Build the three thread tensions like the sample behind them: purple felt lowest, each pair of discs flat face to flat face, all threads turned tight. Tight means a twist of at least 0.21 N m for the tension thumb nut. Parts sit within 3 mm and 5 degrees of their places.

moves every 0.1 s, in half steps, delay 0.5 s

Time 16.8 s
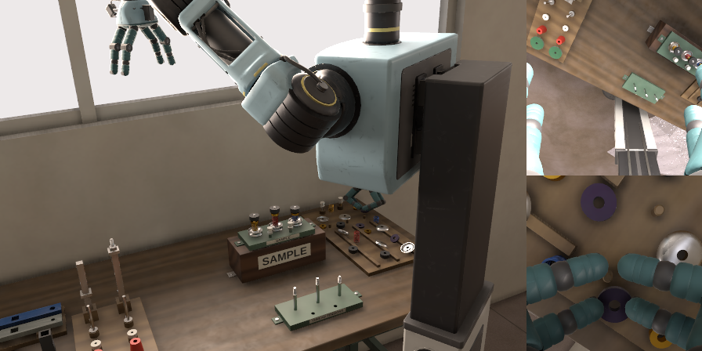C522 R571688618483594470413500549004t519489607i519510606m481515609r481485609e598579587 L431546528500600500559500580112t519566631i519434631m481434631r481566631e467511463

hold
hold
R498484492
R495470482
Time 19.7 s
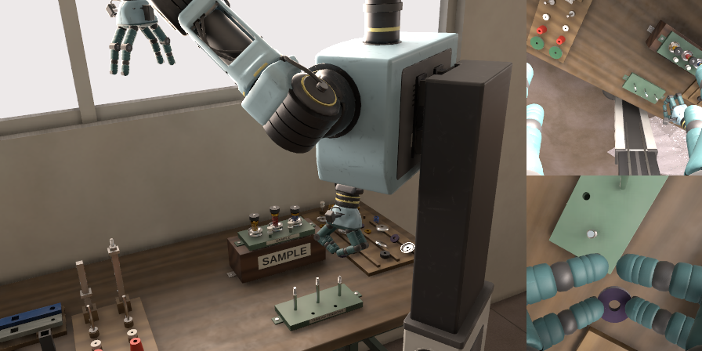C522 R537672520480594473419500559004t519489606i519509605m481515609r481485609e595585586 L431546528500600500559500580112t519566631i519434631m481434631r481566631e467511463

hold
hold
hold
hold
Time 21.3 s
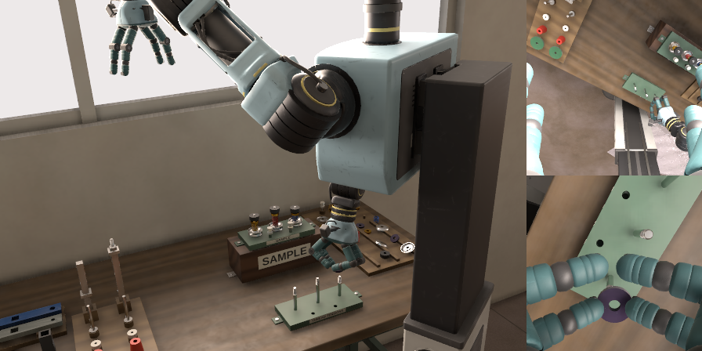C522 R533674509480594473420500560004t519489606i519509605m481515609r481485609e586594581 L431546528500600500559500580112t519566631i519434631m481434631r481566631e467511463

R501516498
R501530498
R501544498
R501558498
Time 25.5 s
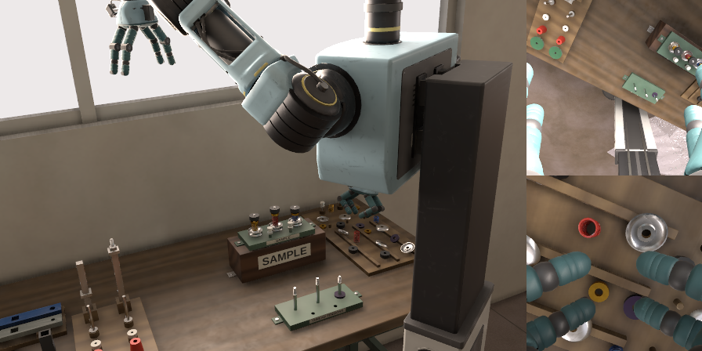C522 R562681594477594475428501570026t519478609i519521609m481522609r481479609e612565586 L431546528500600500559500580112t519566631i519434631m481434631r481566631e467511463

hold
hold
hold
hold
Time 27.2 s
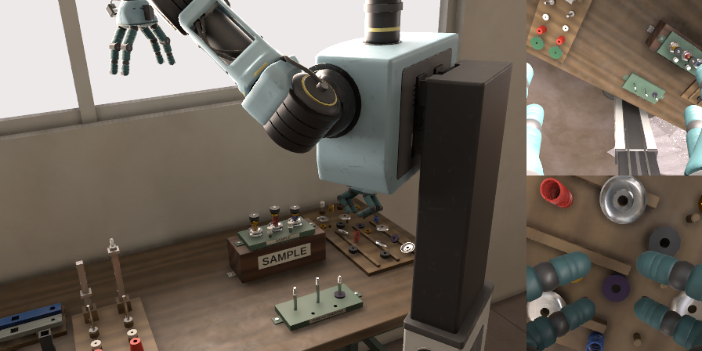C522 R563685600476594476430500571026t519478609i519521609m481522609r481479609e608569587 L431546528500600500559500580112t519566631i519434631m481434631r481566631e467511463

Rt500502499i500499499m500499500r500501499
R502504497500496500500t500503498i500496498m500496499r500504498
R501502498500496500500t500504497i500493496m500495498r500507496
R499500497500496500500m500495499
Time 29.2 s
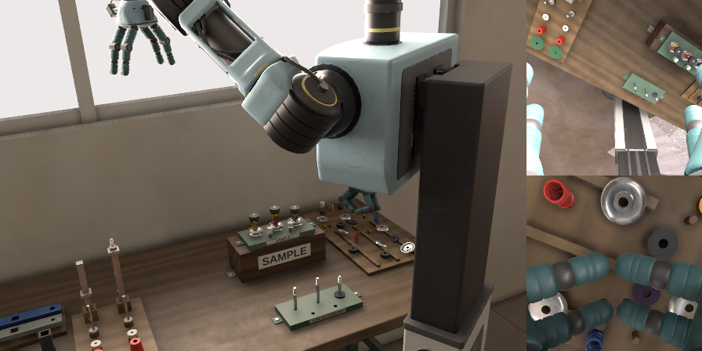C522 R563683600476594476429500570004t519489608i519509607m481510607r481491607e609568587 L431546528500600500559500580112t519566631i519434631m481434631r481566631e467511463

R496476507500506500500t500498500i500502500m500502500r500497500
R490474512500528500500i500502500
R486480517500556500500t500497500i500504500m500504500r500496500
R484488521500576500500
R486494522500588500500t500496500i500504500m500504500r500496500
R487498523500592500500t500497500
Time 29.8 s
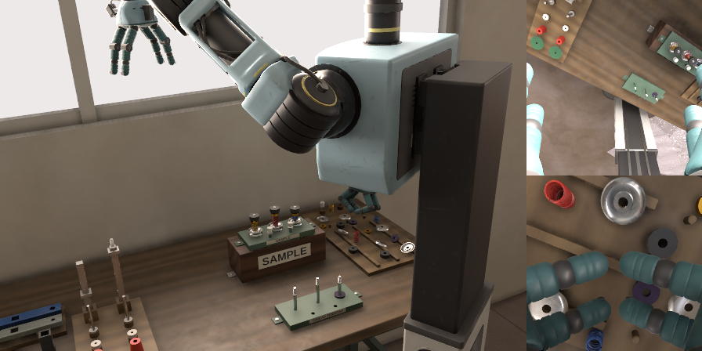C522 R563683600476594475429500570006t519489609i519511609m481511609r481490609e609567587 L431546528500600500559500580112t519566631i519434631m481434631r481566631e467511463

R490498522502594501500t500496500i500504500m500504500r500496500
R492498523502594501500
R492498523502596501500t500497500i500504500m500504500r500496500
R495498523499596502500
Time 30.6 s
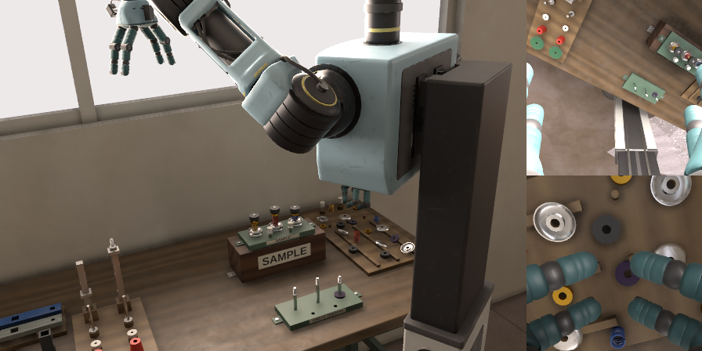C522 R559680608467594498492500600020t519482609i519518609m481518609r481482609e613564586 L431546528500600500559500580112t519566631i519434631m481434631r481566631e467511463

R494516513
R495516508
hold
hold
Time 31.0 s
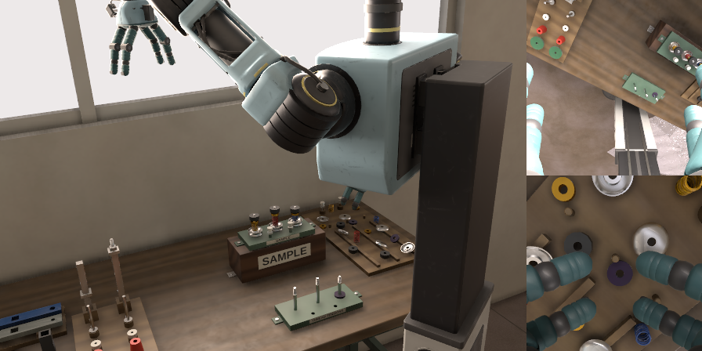C522 R558680612470594513541501591026t519479609i519521609m481521609r481479609e613564586 L431546528500600500559500580112t519566631i519434631m481434631r481566631e467511463

hold
hold
R502514497500498500500
R502530497500494500500
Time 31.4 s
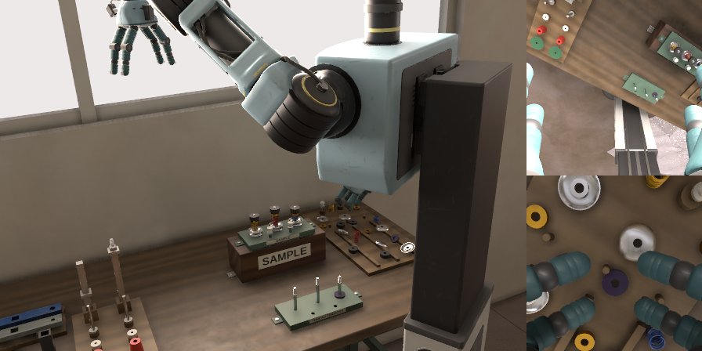C522 R558682614473594520560500580027t519478609i519522609m481522609r481479609e611566587 L431546528500600500559500580112t519566631i519434631m481434631r481566631e467511463

R501548496500492500500
R499556494500492500500
R499552494500494500500
R501540496
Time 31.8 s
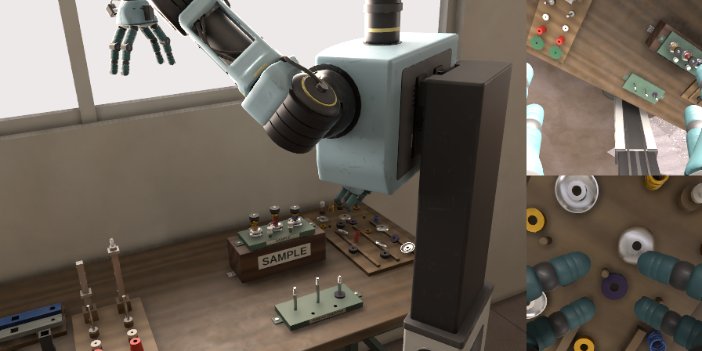C522 R557683615472594521560500580027t519478609i519522609m481522609r481479609e611567587 L431546528500600500559500580112t519566631i519434631m481434631r481566631e467511463

R502524497500500500500
Rt500506500i500494500m500494500r500506500
R501504498500504500500t500502499i500498499m500499499r500501499
Rt500503498i500496498m500496498r500504498
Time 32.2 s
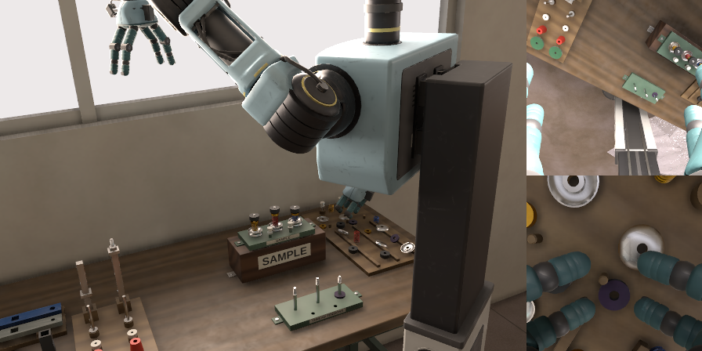C522 R557690615472594519557500582027t519478609i519522609m481522609r481479609e607571587 L431546528500600500559500580112t519566631i519434631m481434631r481566631e467511463

R499498497501504498500t500505500i500495500m500495500r500505500
R499498497501504498500t500504501m500496501r500504501
R502498497500506500500t500504501i500496501m500496501r500504501
R502498497t500504501i500496501m500502501r500498501
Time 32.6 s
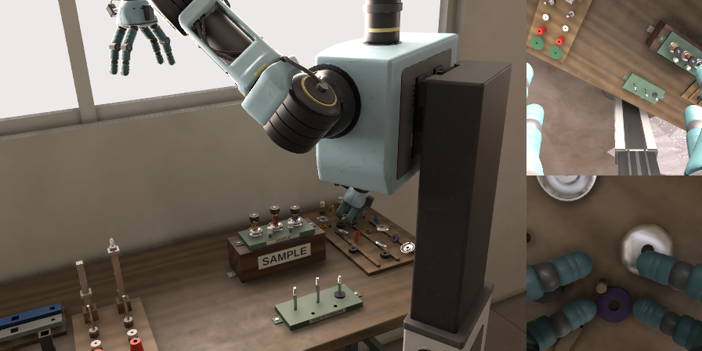C522 R557694615472594519557500582023t519481609i519520609m481520609r481481609e604575587 L431546528500600500559500580112t519566631i519434631m481434631r481566631e467511463

R501490498t500501499i500498499m500498499r500502499
R501478498t500502498i500497497m500495497r500505497
R500458500t500504497i500494496m500491496r500509496
R499442497m500492496r500508496
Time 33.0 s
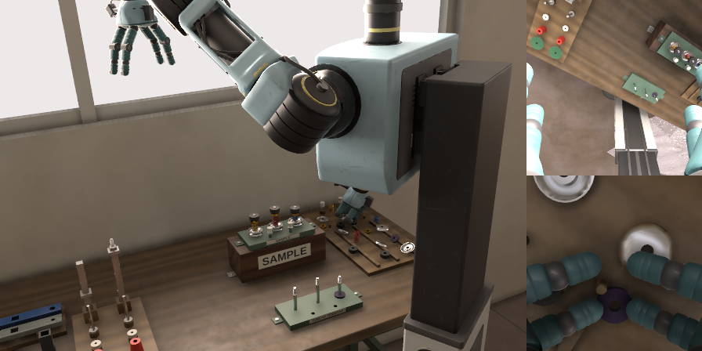C522 R557694615473594520559500581014t519485609i519515609m481516609r481484609e604575587 L431546528500600500559500580112t519566631i519434631m481434631r481566631e467511463

R501442496
R501450496
R501468496
hold
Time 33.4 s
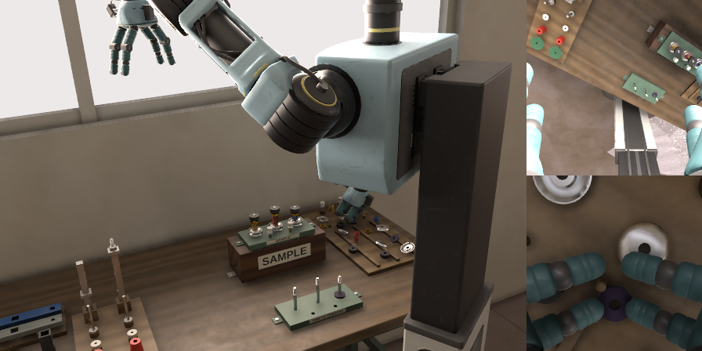C522 R557693615473594520560500580008t519488608i519512608m481516609r481485609e605574587 L431546528500600500559500580112t519566631i519434631m481434631r481566631e467511463

R501494496
hold
hold
hold
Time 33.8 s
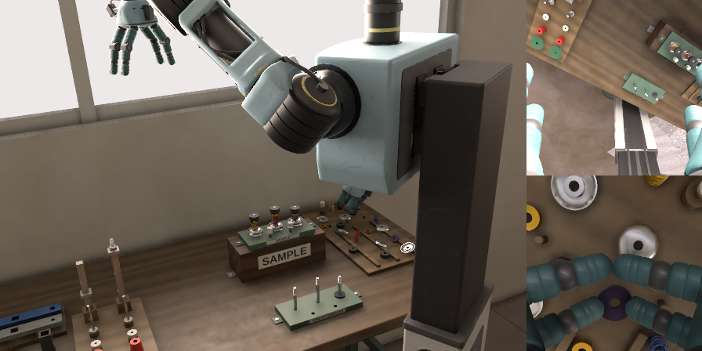C522 R557684615473594520560500580000t519491606i519507605m481516609r481485609e610568587 L431546528500600500559500581112t519566631i519434631m481434631r481566631e467511463

R499482490
R499468480
R491454451501494498500
R486450419500484500500
R478454388500474500500
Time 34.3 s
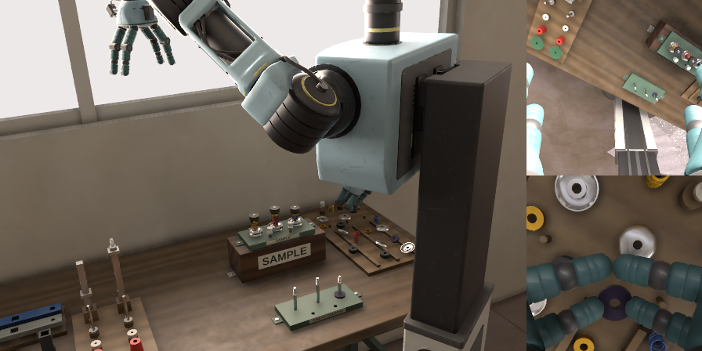C522 R557683615473594520560500580000t519491606i519507605m481516609r481485609e611567587 L431546528500600500559500580112t519566631i519434631m481434631r481566631e467511463

R474462368502464501500
R469472358500458500500
R466480355500452500500
R462484353500448500500
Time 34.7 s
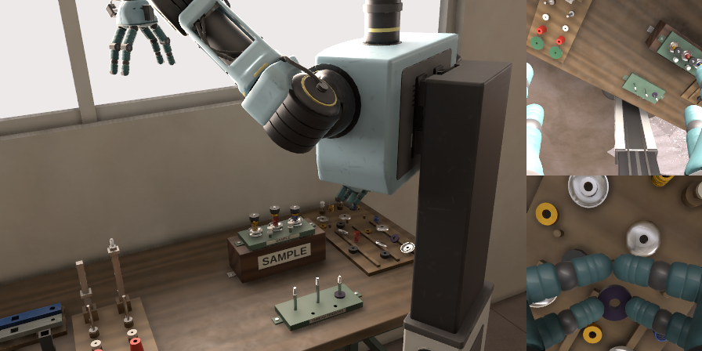C522 R557679611473594520559500581000t519491606i519507605m481516609r481485609e613565586 L431546528500600500559500580112t519566631i519434631m481434631r481566631e467511463

R461488352500446500500
R459490351499444502500e472530510
R458490353499442502500e460534514
R455490353500442500500e450544515
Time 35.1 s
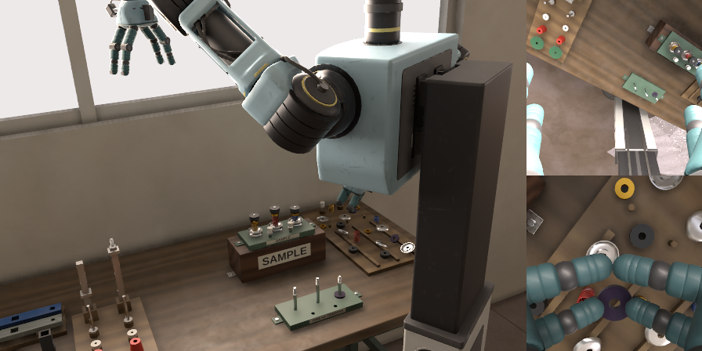C522 R553673591470594515543499590000t519491606i519507605m481516609r481485609e617561584 L431546528500600500559500581112t519566631i519434631m481434631r481566631e467511463

R453492354500442500500e440552515
R451492356500442500500
R448492358500442500500
R445492358500442500500
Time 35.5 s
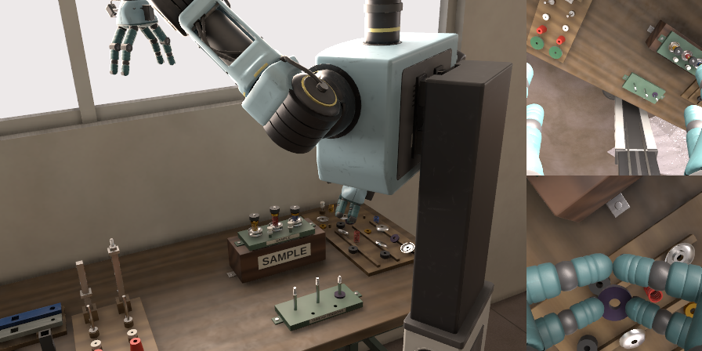C522 R546671569467594506515499599000t519491606i519507605m481516609r481485609e615564585 L431546528500600500559500580112t519566631i519434631m481434631r481566631e467511463

R442494359500444500500
R439494359498448499500e380572486
R436496360498452499500e369568476
R438498368500456500500e369562466
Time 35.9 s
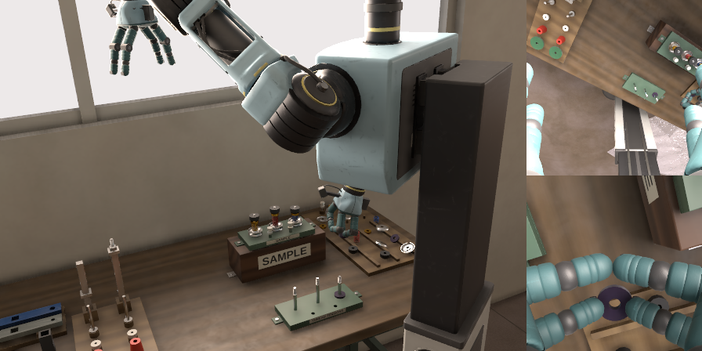C522 R539670546466594496484499599000t519491606i519507605m481516609r481485609e606572587 L431546528500600500559500580112t519566631i519434631m481434631r481566631e467511463

R442502378500464500500e380556457
R453506404499474502500e408544458
R466508432
R482508462
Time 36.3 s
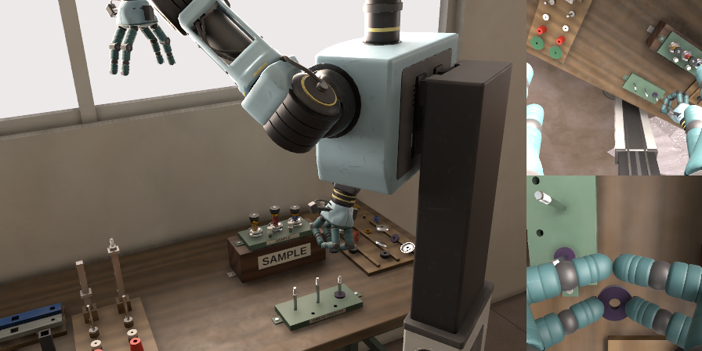C522 R530670525470594486456499590000t519491606i519507605m481516609r481485609e591584587 L431546528500600500559500580112t519566631i519434631m481434631r481566631e467511463

hold
hold
R499500497500500500500
hold
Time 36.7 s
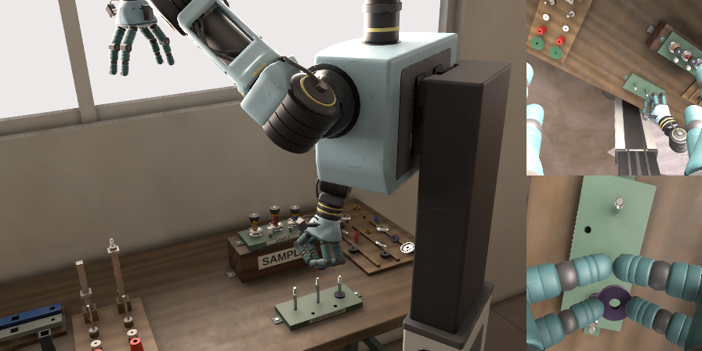C522 R521670507473594481440499580000t519491606i519507605m481516609r481485609e572593581 L431546528500600500559500580112t519566631i519434631m481434631r481566631e467511463

hold
R501500498
R501510498501500498500
R501520498
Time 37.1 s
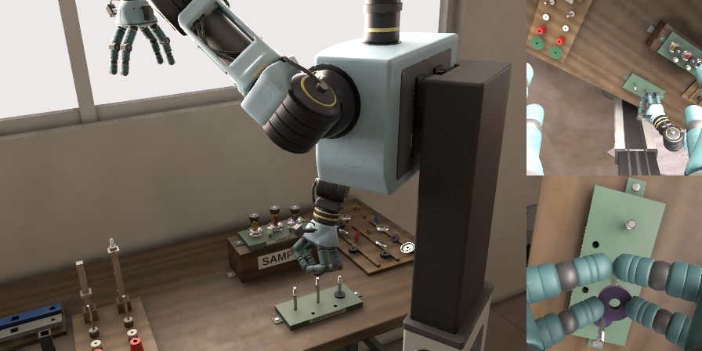C522 R519671503473594480438499579000t519491606i519507605m481516609r481485609e568596578 L431546528500600500559500580112t519566631i519434631m481434631r481566631e467511463

R501526498
R501526498
R501530498
R501538498
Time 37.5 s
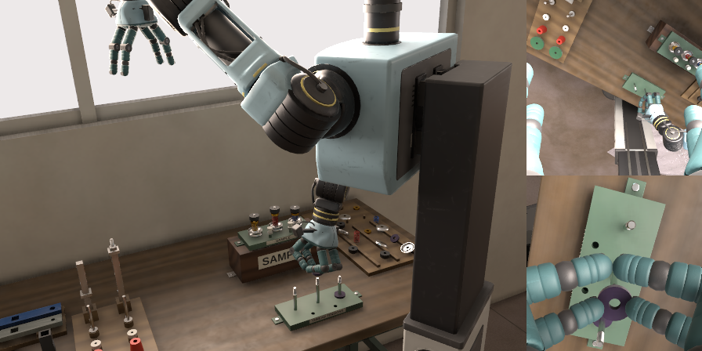C522 R519671503473594480438499579000t519491606i519507605m481516609r481485609e568596578 L431546528500600500559500580112t519566631i519434631m481434631r481566631e467511463

R503550499
R503560499e493516481
R502566501
R503566499
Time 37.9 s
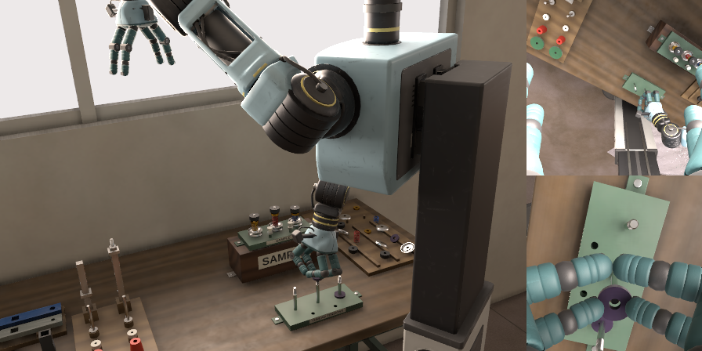C522 R519675503474594480439499579000t519491606i519507605m481516609r481485609e568597577 L431546528500600500559500580112t519566631i519434631m481434631r481566631e467511463

R501556498
R501544498
R501526498t500497501i500504501m500495497r500505497
Rt500491502i500510503m500501499r500498499
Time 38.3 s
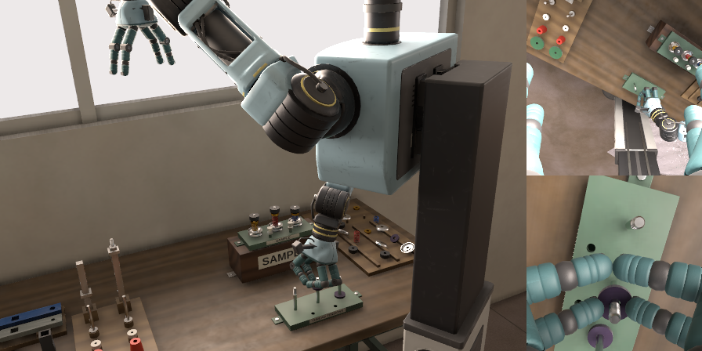C522 R519683503474594480438499579000t519491606i519507605m481516609r481485609e568599575 L431546528500600500559500580112t519566631i519434631m481434631r481566631e467511463

Rt500488503i500514504m500505500r500494500
Rt500490502m500506500r500493500
hold
Rr500498500
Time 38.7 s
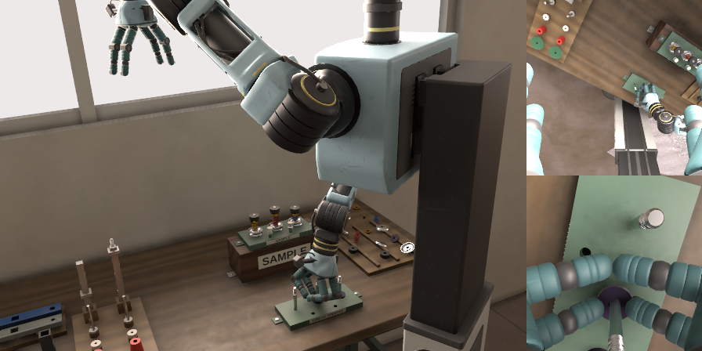C522 R519692503474594480438499579000t519491606i519507605m481516609r481485609e567602572 L431546528500600500559500580112t519566631i519434631m481434631r481566631e467511463

hold
Ri500501500
hold
hold
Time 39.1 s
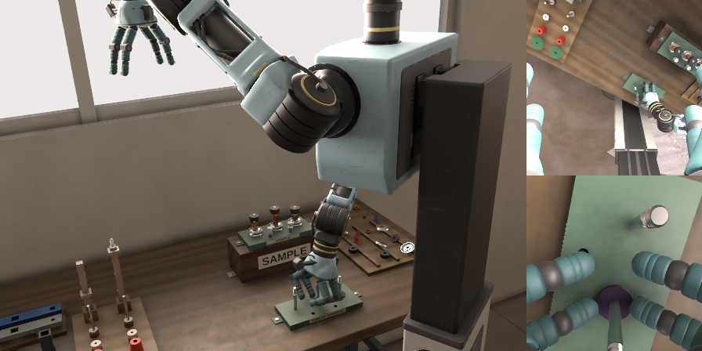C522 R519693503474594480438499579023t519480609i519519609m481520609r481480609e567603571 L431546528500600500559500580112t519566631i519434631m481434631r481566631e467511463

hold
hold
R502500501
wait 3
R501486498
R503468499
R503442499e497478522
R508424503
R527422518502498501500
R552430537502496504500t500499500i500501500m500501500r500499500
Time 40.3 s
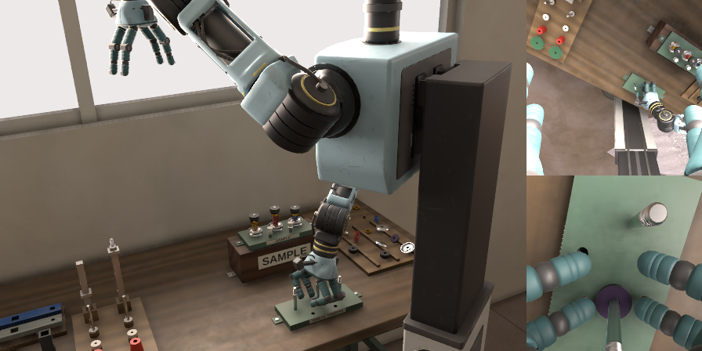C522 R519693504474594480438499579027t519479609i519522609m481522609r481478609e567603571 L431546528500600500559500580112t519566631i519434631m481434631r481566631e467511463

R580448557502494508500
R598464574500492512500t500498500m500502500r500498500e615432559
R609478586499490516500i500501500e632418551
R612488593498488518500i500502500m500502500r500498500
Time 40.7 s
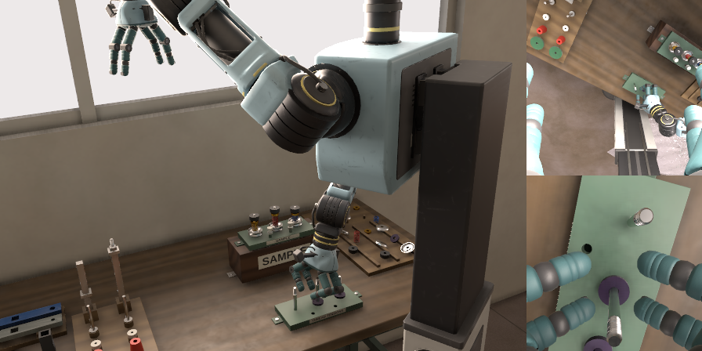C522 R519686504474594480439499579027t519479609i519522609m481522609r481479609e568600574 L431546528500600500559500580112t519566631i519434631m481434631r481566631e467511463

R611496597497486519500t500499500
R607500599497484519500t500499500
R604502604497484522500r500499500
R596502601496486521500
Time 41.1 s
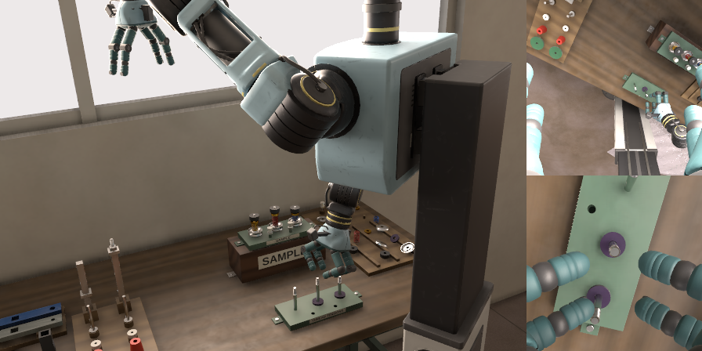C522 R529677511471594480437497577029t519477609i519522609m481522609r481478609e579593582 L431546528500600500559500580112t519566631i519434631m481434631r481566631e467511463

R570502575497488515500
R545500541e546466485
R519500515e528490487
Re519500489
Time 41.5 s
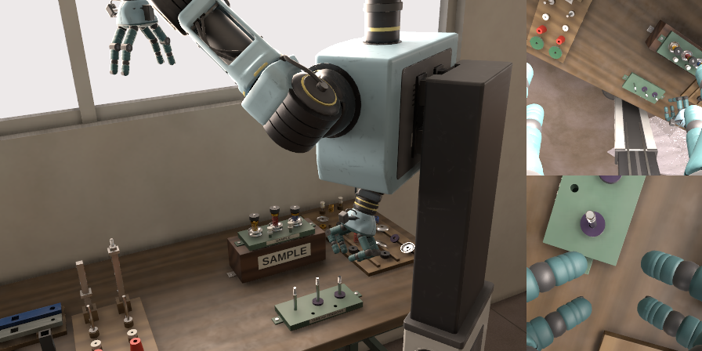C522 R545675526463590476432491573032t519476609i519524610m481524609r481476609e601578587 L431546528500600500559500580112t519566631i519434631m481434631r481566631e467511463

hold
Re514504490
hold
Re514504490
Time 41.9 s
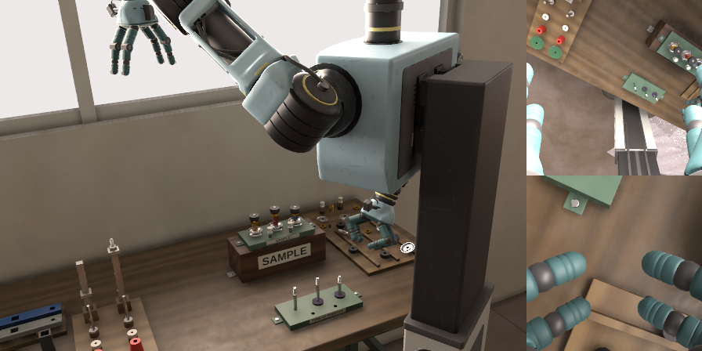C522 R557676539456586472428486568033t519476609i519524610m481524609r481475609e615567584 L431546528500600500559500581112t519566631i519434631m481434631r481566631e467511463

R504500505t500499500i500501500m500501500
R526502534500498507500
R550504569497492512500t500499501r500499501
R571506599496488517500
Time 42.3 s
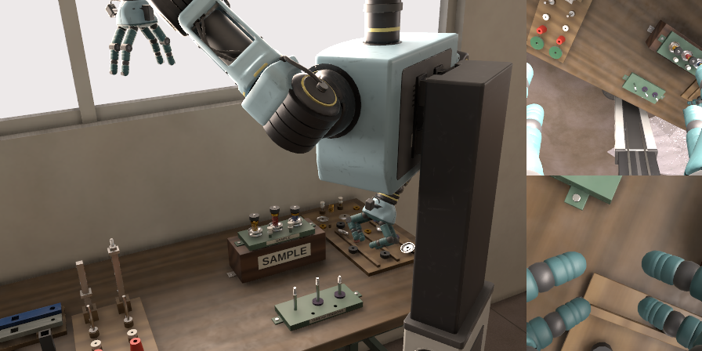C522 R558676540457586472428486568033t519476609i519524610m481524609r481475609e618567583 L431546528500600500559500580112t519566631i519434631m481434631r481566631e467511463

R576506614496488517500i500501501m500501501
R570508616496490517500
R561512607497492515500
R546514583
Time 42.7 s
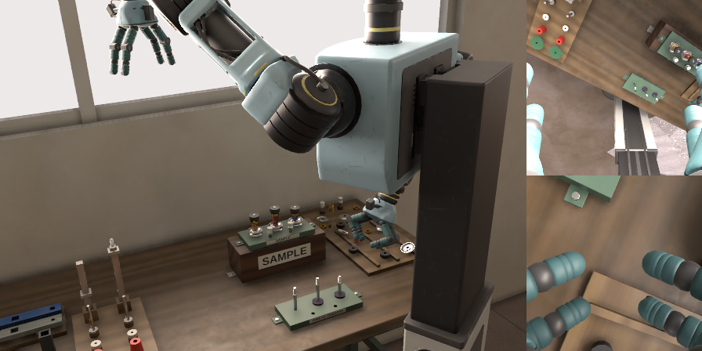C522 R558676541456585472428485568034t519475609i519525610m481525609r481475609e620567581 L431546528500600500559500580112t519566631i519434631m481434631r481566631e467511463

R533516555
R519512529
R508506513
hold
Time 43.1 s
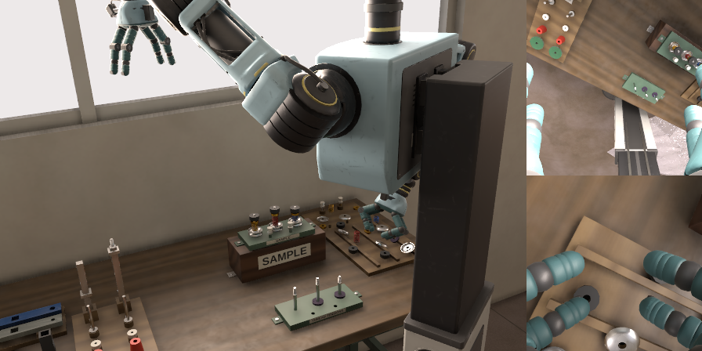C522 R569677557451581467425481564035t519474610i519526610m481526610r481474610e621561582 L431546528500600500559500580112t519566631i519434631m481434631r481566631e467511463

hold
hold
hold
hold
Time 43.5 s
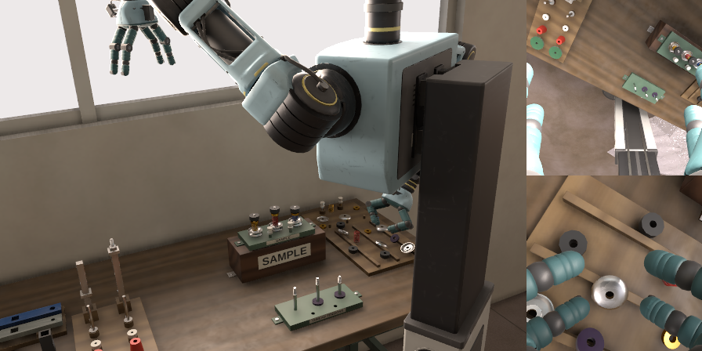C522 R575679569448578465425478562035t519474610i519526611m481526610r481474610e621562582 L431546528500600500559500580112t519566631i519434631m481434631r481566631e467511463

hold
R499498497
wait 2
R498512496496500502500
R494528494492502504500
R493544493488504507500
R488552492488506507500
R490548493
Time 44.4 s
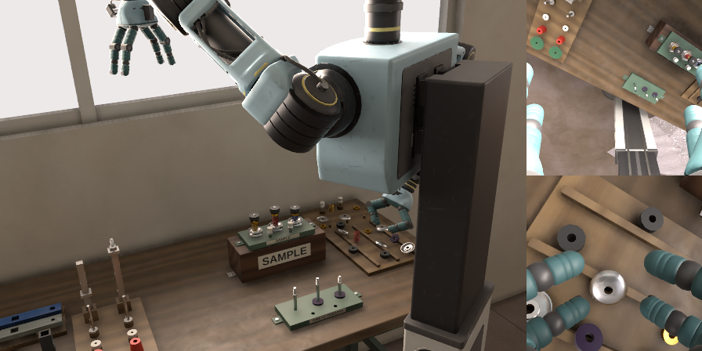C522 R575680569448578465425478562035t519474610i519526611m481526610r481474610e621562582 L431546528500600500559500580112t519566631i519434631m481434631r481566631e467511463

R493538493
R496524495497500501500
R499510494500498500500t500504499i500496499m500495499r500504499
R499504497500496500500t500510499i500490499m500489499r500510499
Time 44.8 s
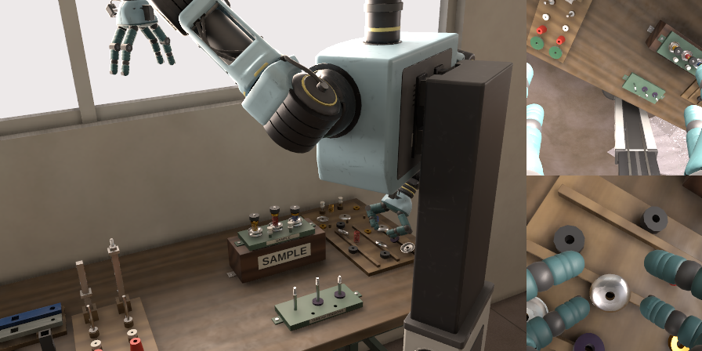C522 R574684569446575462426479564035t519474610i519526611m481526610r481474610e620567581 L431546528500600500559500580112t519566631i519434631m481434631r481566631e467511463

Rt500510499
R501500498500496500500t500506499i500494499m500500499r500500499
R499502497500496500500t500500499i500499499m500498499r500502499
R499502497500496500500t500500499i500498498m500495497r500505497
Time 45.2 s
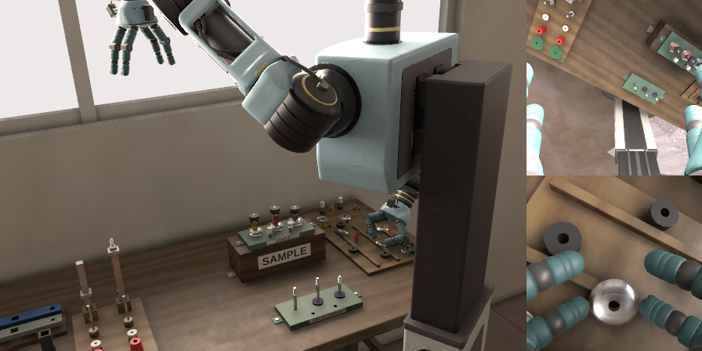C522 R573690568444573461427480566035t519474610i519526611m481526610r481474610e619575579 L431546528500600500559500580112t519566631i519434631m481434631r481566631e467511463

R501498498500496500500t500502498i500496496m500492496r500507496
R501490498t500503498i500495497m500491496r500508496
R503478499t500503498i500496497
R506458499i500498499
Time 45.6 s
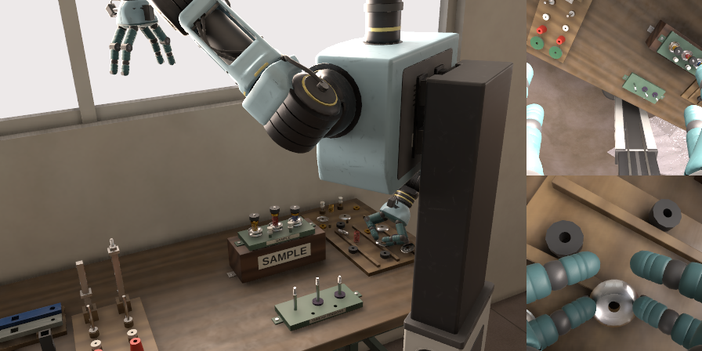C522 R573690568445573460426480564017t519484609i519517609m481521610r481479610e619575579 L431546528500600500559500580112t519566631i519434631m481434631r481566631e467511463

R506442499
R504442498
R501452498
R499468497
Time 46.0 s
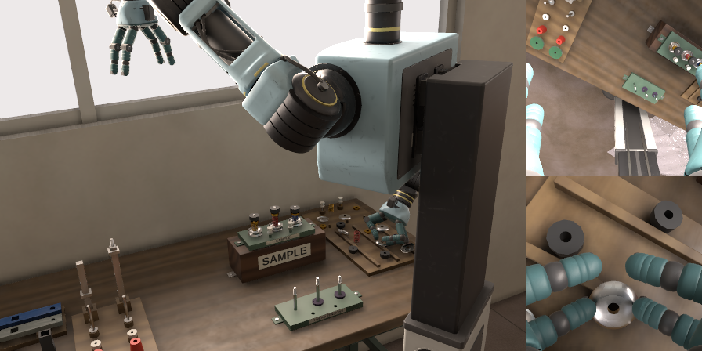C522 R573690568446573459425480563012t519485607i519514606m481520609r481479609e618575579 L431546528500600500559500580112t519566631i519434631m481434631r481566631e467511463

hold
hold
hold
hold
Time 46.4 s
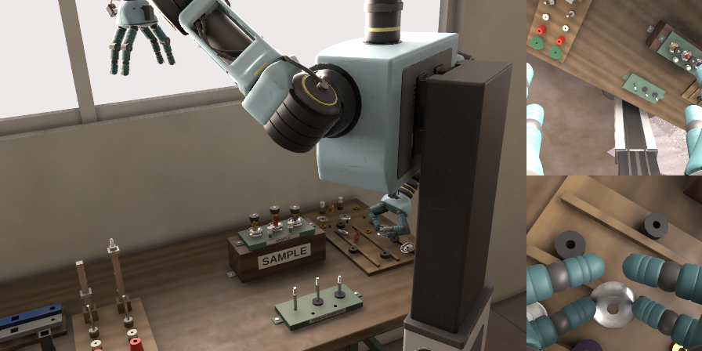C522 R574682568446574459425480563010t519487606i519513606m481520609r481479609e620568581 L431546528500600500559500580112t519566631i519434631m481434631r481566631e467511463

hold
hold
hold
Re491502506
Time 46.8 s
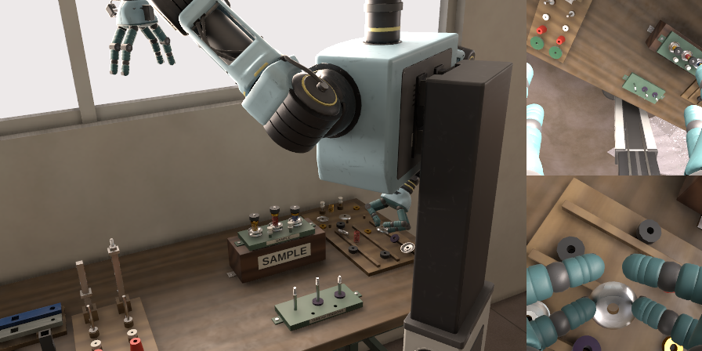C522 R574679568446573459425480563010t519487606i519513606m481520609r481479609e620565582 L431546528500600500559500580112t519566631i519434631m481434631r481566631e467511463

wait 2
Re490498508
hold
R500498500
R496498492e490500508
R488496478501498498500
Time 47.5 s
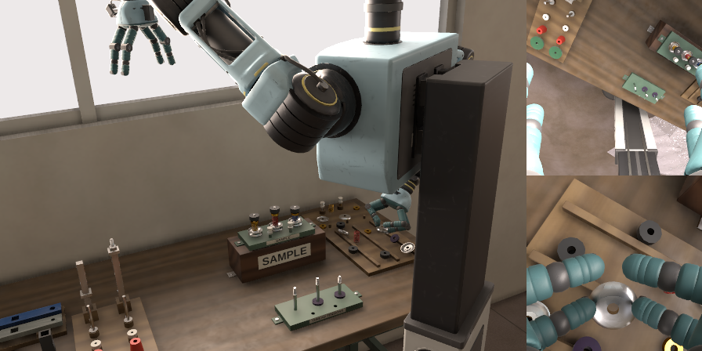C522 R574679568446573459425480563010t519487606i519513606m481520609r481479609e620565582 L431546528500600500559500580112t519566631i519434631m481434631r481566631e467511463

R472492455502498497500
R455488430504498491500
R440486406505498484500
R429484389508498481500
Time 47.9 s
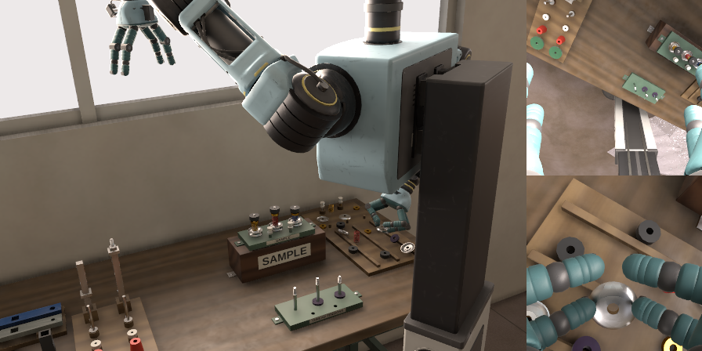C522 R574679568446573459425480563010t519487606i519513606m481520609r481479609e619564583 L431546528500600500559500580112t519566631i519434631m481434631r481566631e467511463

R429484393508500481500
R437484413507500486500
R450486438507502490500
R463490451507500490500
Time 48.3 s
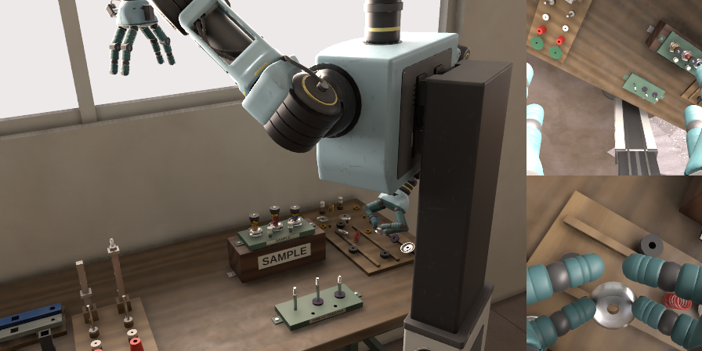C522 R570678563447574459424481562010t519487606i519513606m481520609r481479609e618563583 L431546528500600500559500580112t519566631i519434631m481434631r481566631e467511463

R471492457507500490500e454508520 Le501502503
R473494454505498489500e461518512
R461492431505498484500e457534510
R446488404507498478500e431552510
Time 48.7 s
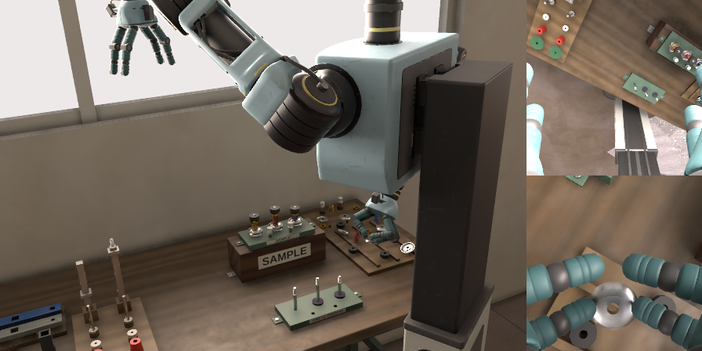C522 R560677547456581461422487561010t519487606i519513606m481520609r481479609e615564585 L431546528500600500559500580112t519566631i519434631m481434631r481566631e467511463

R430486384508498474500e408574504
R423486373508498474500e397592492
R422488375508498477500e390596482
R428492383506500480500e384588472
